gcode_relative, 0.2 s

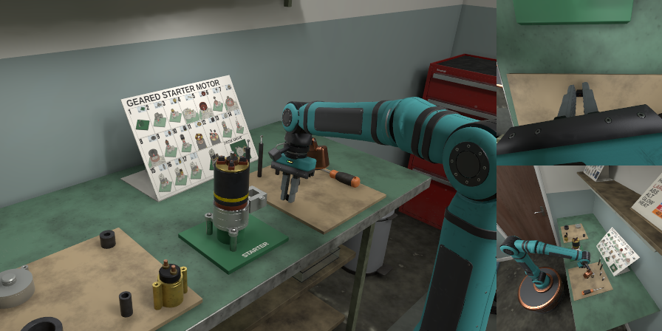R 545 -210 38, -1 17 -99, 100 5 0, 14. Base. Camera 8 739 654, 52 -73 -44, -80 -59 4

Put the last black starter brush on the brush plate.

G91 G1 X4.4 Y0.7 Z-6.3 A0.0 B0.0 C0.0 S0.0
